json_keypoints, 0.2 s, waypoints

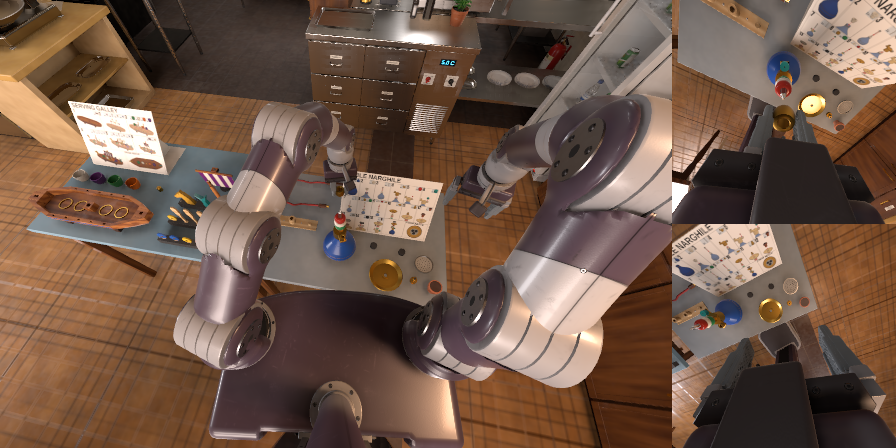R 378 -318 575, 13 -5 -99, -36 -93 0, 94. L 514 9 440, 0 -1 -100, 16 -99 1, 31. Base. Camera 8 1 1115, 49 2 -87, 4 -100 0
{"right": {"points": [362.4, -312.5, 694.2, 398.8, -265.2, 575.5, 357.3, -371.3, 575.2]}, "left": {"points": [513.8, 9.6, 560.0, 518.3, -16.3, 440.2, 510.2, 33.6, 439.8]}, "base": [0.0, 0.0, 0.000]}

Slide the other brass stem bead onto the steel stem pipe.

{"right": {"points": [362.9, -312.3, 694.2, 399.2, -265.0, 575.5, 357.7, -371.2, 575.2]}, "left": {"points": [510.6, 11.8, 537.4, 514.2, -9.2, 417.6, 507.4, 31.3, 417.3]}, "base": [-0.1, -0.2, 0.001]}
